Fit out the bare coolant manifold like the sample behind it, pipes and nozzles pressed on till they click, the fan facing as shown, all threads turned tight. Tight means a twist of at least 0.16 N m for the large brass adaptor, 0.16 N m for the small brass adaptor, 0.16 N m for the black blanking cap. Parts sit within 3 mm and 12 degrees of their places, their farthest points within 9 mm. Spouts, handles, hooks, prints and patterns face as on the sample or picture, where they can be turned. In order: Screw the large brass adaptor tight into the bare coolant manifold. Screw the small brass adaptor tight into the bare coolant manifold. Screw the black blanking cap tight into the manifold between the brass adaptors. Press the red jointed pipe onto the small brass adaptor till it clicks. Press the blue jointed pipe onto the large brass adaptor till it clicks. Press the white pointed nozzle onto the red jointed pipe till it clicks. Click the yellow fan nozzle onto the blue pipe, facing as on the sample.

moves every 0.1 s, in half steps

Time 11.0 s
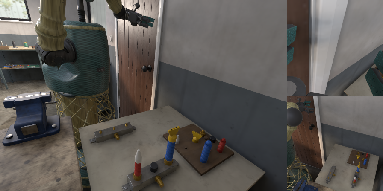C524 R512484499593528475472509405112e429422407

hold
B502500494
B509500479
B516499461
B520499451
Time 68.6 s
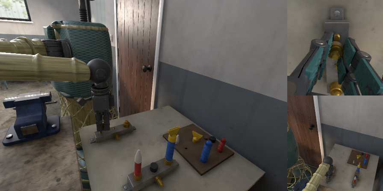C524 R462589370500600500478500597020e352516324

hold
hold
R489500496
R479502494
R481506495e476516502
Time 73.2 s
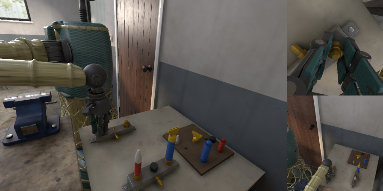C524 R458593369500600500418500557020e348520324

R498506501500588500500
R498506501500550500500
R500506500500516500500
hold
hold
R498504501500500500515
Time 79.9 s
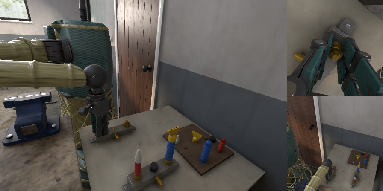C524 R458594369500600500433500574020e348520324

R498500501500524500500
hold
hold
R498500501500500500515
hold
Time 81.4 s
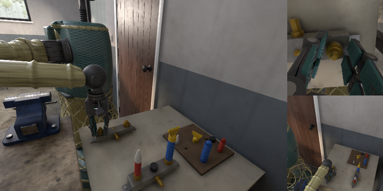C524 R458594369500600500403500477035e348520324

R501500502500398500500
R501500502500398500500
R501498502500398500500e503502500
R500498500500396500500
R500500500500396500500
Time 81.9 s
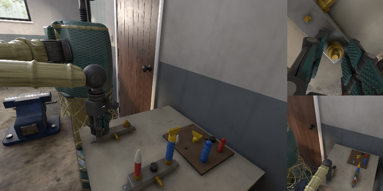C524 R458594369500600501464500407035e348520324

R500500500500396500500e500504500
R501500502500398500500
R498500501500398500500
R498500501499396498500e498498501
R501498502499396498500
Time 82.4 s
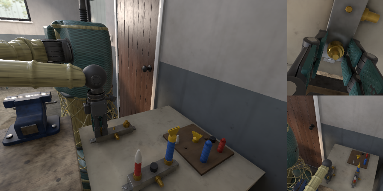C524 R458594369500600500558500418035e347520324

R501498502498396501500e502504499
R501500502498396501500
R500500500500398500500
R500498500500398500500e501496502
R500500500498398501500
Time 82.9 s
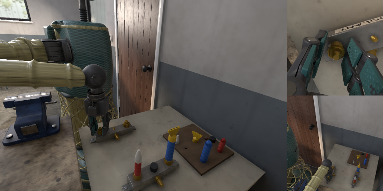C524 R458594369500600500600500493035e347520324

R501500502498398501500e502502499
R501500502500412500500
R500500500500452500500
hold
hold
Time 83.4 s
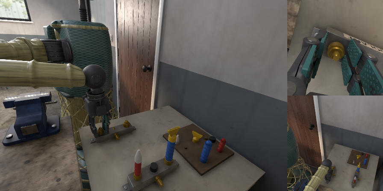C524 R458594369500600500581500559035e347520324

hold
hold
R501500502500500500465
hold
hold
hold
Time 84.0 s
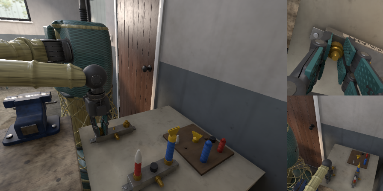C524 R458594369500600500581500559020e348520324

hold
hold
R500498500500516500500
R500498500500556500500
R500498500500590500500e500504500
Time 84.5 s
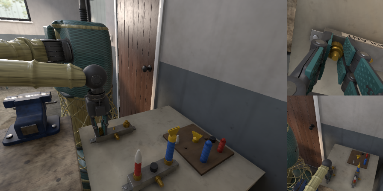C524 R458594369500600500590500543020e348519324

R500498500500602500500
R500498500500602500500
R500498500500604500500e500500500
R500498500502604499500
R500498500502604499500e498502501
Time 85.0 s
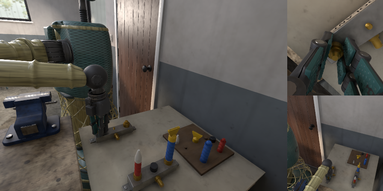C524 R458594369500600500591500458020e348520324

R498498501500604500500
R498498501500604500500e497504500
R498498501500604500500
R498498501500604500500
R498498501500602500500e497504500
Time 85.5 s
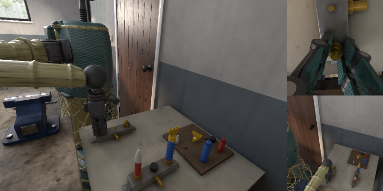C524 R458594369500600500505500400020e348520324

R498498501500604500500
R498498501500602500500
R498498501499602498500e501502502
R498498501499604498500
R498498501500604500500
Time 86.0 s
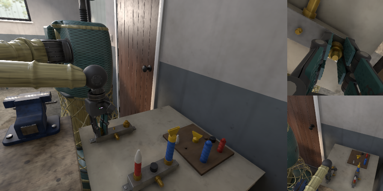C524 R458594369500600500420500440020e348521324

R498498501500604500500e497502500
R498498501500602500500
R498498501500602500500
R498498501500604500500e497500500
R500498500500604500500
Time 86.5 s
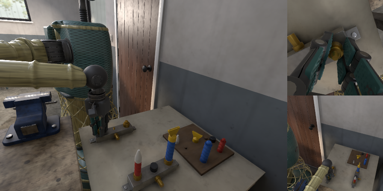C524 R458594369500600500406500533020e348521324

R498498501500604500500e500504500
R498498501499588498500
R498498501499548498500
hold
hold
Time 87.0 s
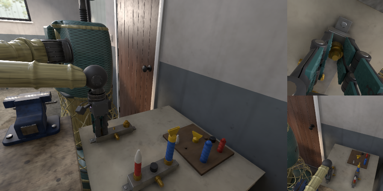C524 R458594369500600500441500581020e348521324

R500498500500500500515
hold
hold
hold
R500500503500496500500
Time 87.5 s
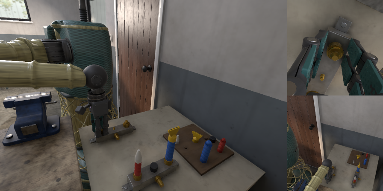C524 R458594369500600500442500581035e348521324

R500500503500464500500
R500500500500424500500e497502500
R500500500500402500500
R501500502500396500500
R501500502500396500500e500498500
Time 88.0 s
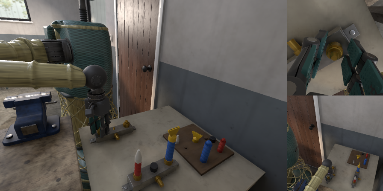C524 R458594369500600500404500527035e348520324

R500500500500396500500
R500498500500396500500e497504500
R501498502500398500500
R501500502498396501500
R500500500498396501500e499500498
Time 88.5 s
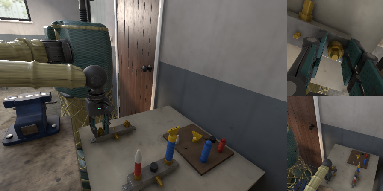C524 R458594369500600500425500434035e348520324

R500498500500398500500
R500500500500398500500
R501500502500396500500e500504500
R501498502500396500500
R500500500500398500500
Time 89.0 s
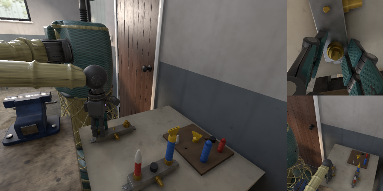C524 R458594369500600500503500400035e348520324

R500500500500396500500e497500500
R501500502500396500500
R501500502500398500500e500502500
R500498500498396501500
R500498500498396501500
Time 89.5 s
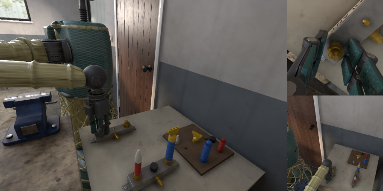C524 R458594369500600500590500456035e348520324

R501500502500398500500e500502500
R501500502500398500500
R500500500500396500500e497502500
R500498500498398501500
R501498502498432501500
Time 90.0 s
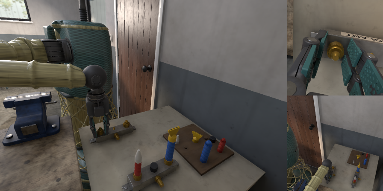C524 R458594369500600500591500540035e348520324

hold
R500500500500496500500
hold
R498500501500500500465
hold
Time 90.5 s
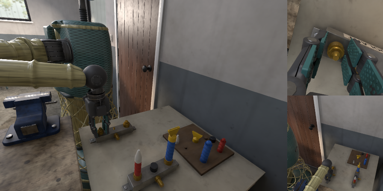C524 R458594369500600500581500559035e348519324

hold
hold
R500500500500504500500
R500500500500534500500e500506500
R500500500500572500500
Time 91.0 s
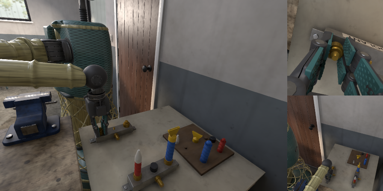C524 R458594369500600500587500550020e348520324

R500500500500594500500
R500500500500600500500e500502500
R500500500500600500500
R500500500502598499500e498502501
R500500500500598500500
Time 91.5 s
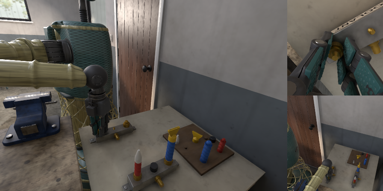C524 R458594369500600500592500462020e348520324

R498500501500598500500e500504500
R498500501500600500500
R498500501500600500500
R498500501500600500500e497504500
R498500501500598500500
